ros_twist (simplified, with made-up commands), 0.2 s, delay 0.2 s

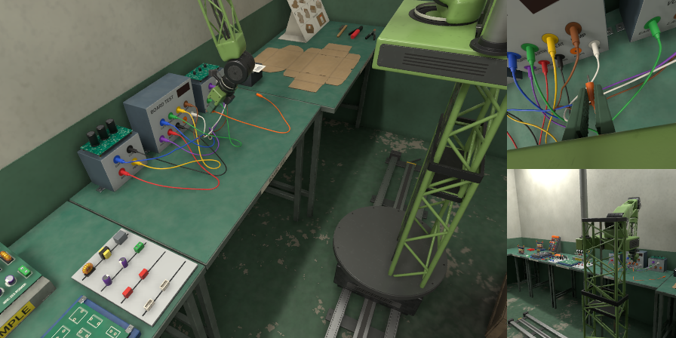R 765 179 102, 58 9 -81, -1 -99 -11, 11. Base. Camera 38 1092 790, 39 -65 -65, -88 -47 -5

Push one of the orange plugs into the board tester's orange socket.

twist: {linear: {x: 0.030, y: -0.019, z: 0.001}, angular: {x: 0.69, y: 0.01, z: 0.03}}
gripper: {position: 0.000}
cmd_vel: {linear: {x: 0.000, y: 0.000}, angular: {z: 0.00}}
